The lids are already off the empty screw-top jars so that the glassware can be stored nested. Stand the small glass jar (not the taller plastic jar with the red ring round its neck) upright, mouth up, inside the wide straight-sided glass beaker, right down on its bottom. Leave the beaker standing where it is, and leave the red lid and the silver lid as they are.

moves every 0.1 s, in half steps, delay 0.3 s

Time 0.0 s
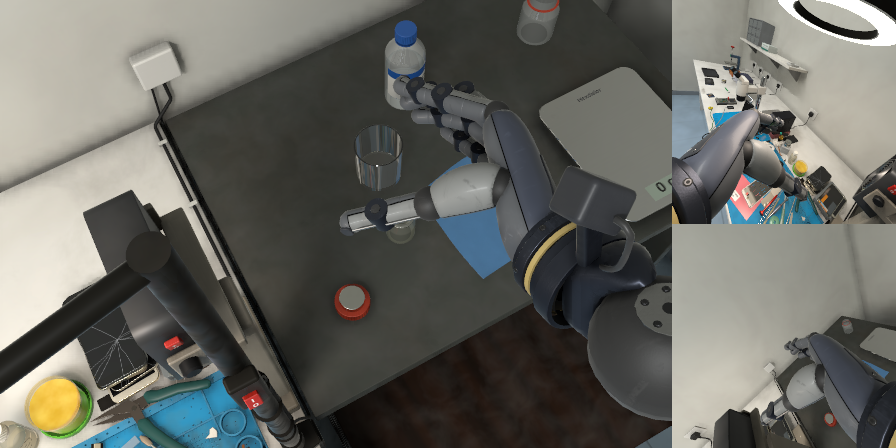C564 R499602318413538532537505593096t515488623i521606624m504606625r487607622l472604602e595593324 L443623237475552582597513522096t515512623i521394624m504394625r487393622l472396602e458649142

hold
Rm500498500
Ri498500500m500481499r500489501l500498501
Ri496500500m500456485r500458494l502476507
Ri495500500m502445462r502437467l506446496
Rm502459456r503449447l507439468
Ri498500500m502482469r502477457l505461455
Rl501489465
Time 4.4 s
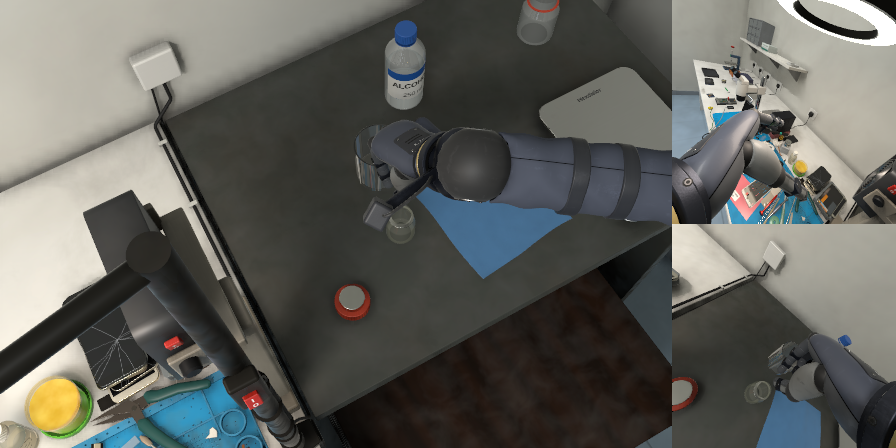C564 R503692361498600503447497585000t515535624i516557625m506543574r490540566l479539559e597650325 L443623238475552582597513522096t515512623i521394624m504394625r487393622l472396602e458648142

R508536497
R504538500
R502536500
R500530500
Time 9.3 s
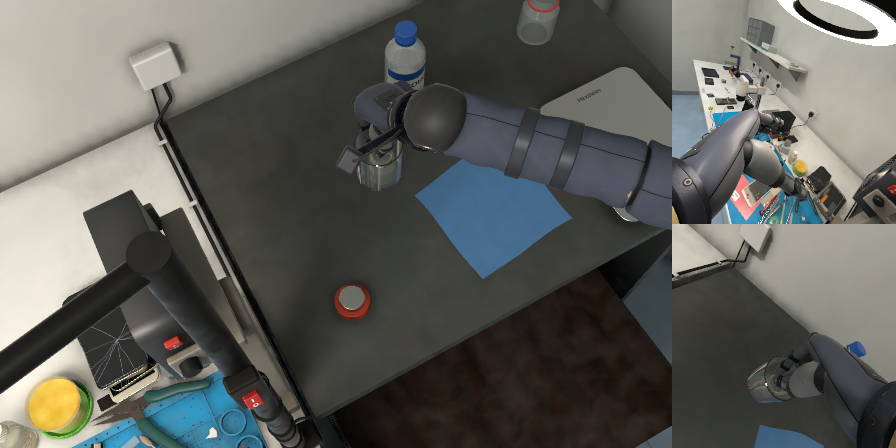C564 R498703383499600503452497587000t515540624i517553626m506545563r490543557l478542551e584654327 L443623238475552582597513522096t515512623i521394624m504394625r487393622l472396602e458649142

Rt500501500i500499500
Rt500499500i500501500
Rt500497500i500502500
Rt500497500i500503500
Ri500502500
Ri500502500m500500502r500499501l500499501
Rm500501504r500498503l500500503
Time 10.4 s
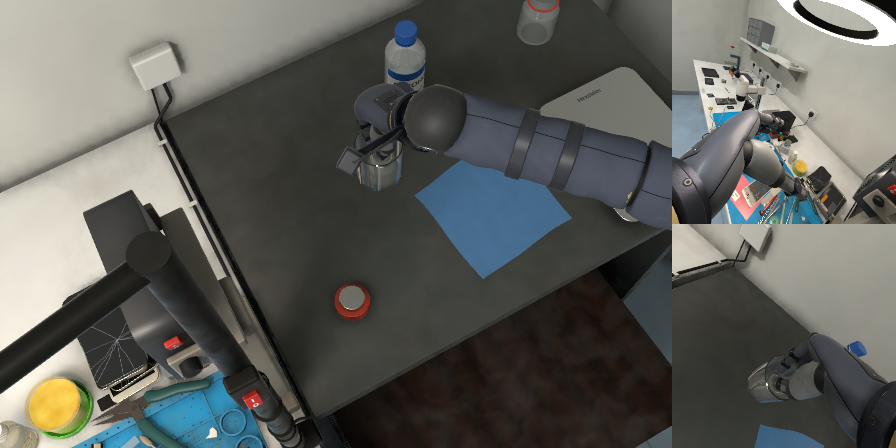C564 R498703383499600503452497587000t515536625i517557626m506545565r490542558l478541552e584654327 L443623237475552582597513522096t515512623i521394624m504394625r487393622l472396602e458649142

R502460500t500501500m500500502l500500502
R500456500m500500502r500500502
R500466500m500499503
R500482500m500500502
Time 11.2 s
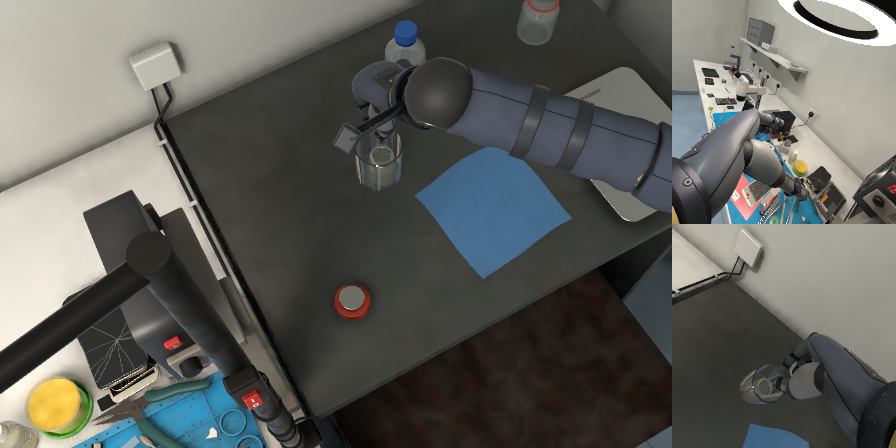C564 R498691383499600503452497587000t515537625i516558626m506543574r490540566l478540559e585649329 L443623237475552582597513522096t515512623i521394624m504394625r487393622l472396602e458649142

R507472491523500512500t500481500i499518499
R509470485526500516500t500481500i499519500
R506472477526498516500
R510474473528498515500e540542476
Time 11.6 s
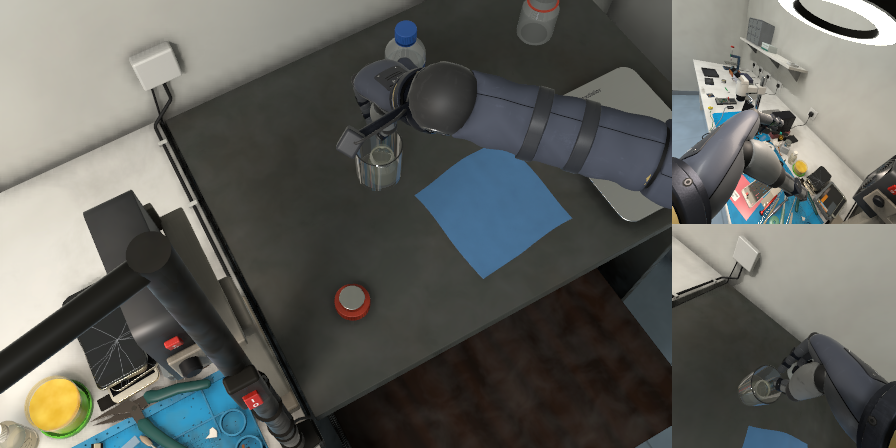C564 R498689383496600509452491587003t515534625i516560626m506544574r490540566l478540559e588647329 L443623238475552582597513522096t515512623i521394624m504394625r487393622l472396602e458649142

R517478472528500515500e541572464
R521480470528500515500
R523482464528500515500
R524484458528500515500
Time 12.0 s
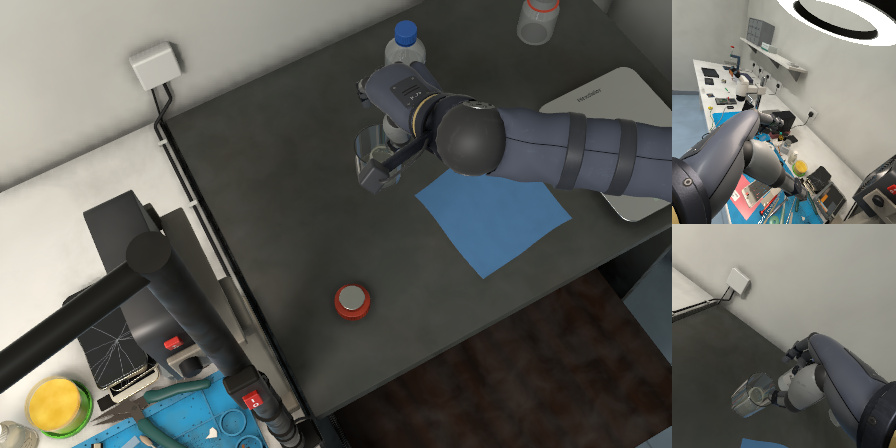C564 R500682379483594531454465581031t515515625i515579626m506544574r490540566l478540559e600651324 L443623237475552582597512522096t515512623i521394624m504394625r487393622l472396602e458649142

R526488453528500515500
R528490451528500515500
R524494458523500514500e529548445
R517498468515500509500
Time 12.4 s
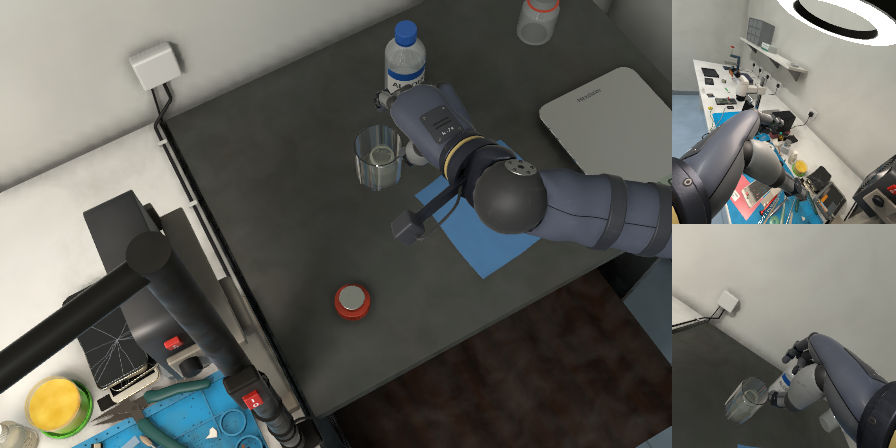C564 R504678372473584548459446573031t515515625i515579626m506544574r490540566l478540559e606661316 L443623238475552582597513522096t515512623i521394624m504394625r487393622l472396602e458649142

R508500483508500503500
R501502494
hold
hold
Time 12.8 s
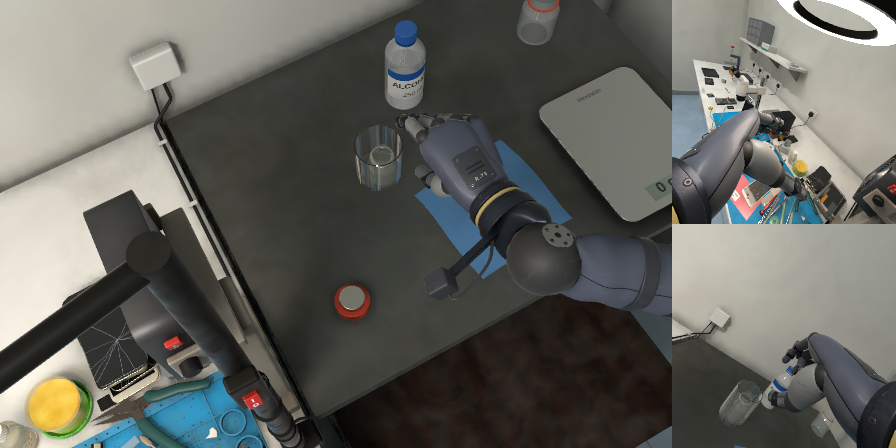C564 R509675363466571561465430562031t515515625i515579626m506544574r490540566l478540559e613672304 L444623237475552582597513522096t515512623i521394624m504394625r487393622l472396602e458649142

R500500500
hold
hold
hold
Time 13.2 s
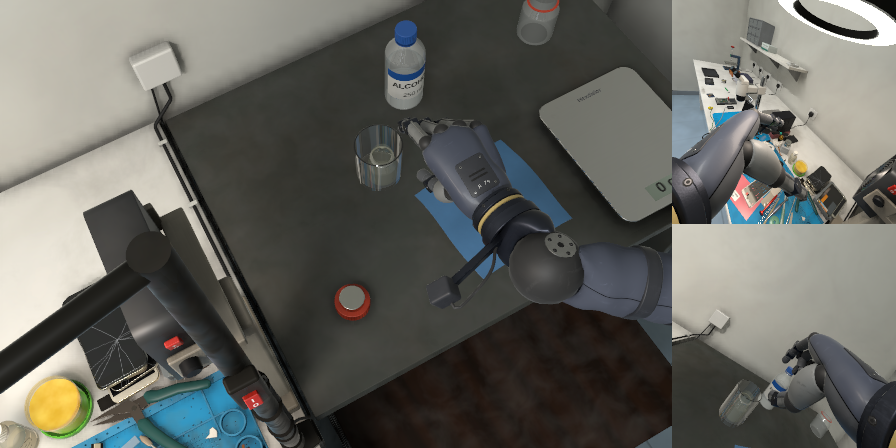C564 R509675363466571562465429561031t515515625i515579626m506544574r490540566l478540559e613672304 L443623237475552582597513522096t515512623i521394624m504394625r487393622l472396602e458649142

hold
hold
hold
hold
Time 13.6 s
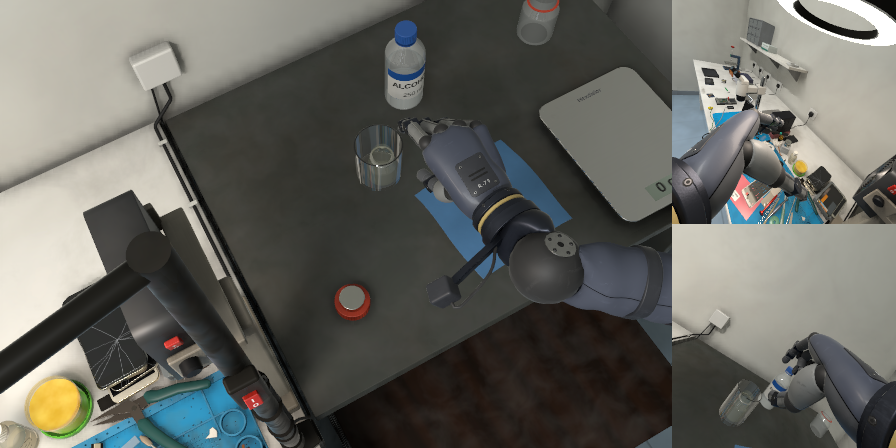C564 R509675363466571562465429561031t515515625i515579626m506544574r490540566l478540559e613672304 L443623237475552582597513522096t515512623i521394624m504394625r487393622l472396602e458649142

hold
hold
hold
hold
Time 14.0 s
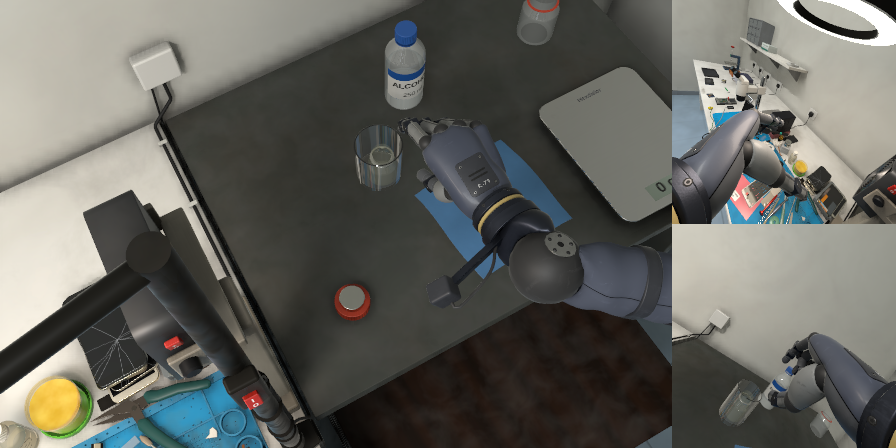C564 R509675363466571562465429561031t515515625i515579626m506544574r490540566l478540559e613672304 L443623237475552582597513522096t515512623i521394624m504394625r487393622l472396602e458649142

done
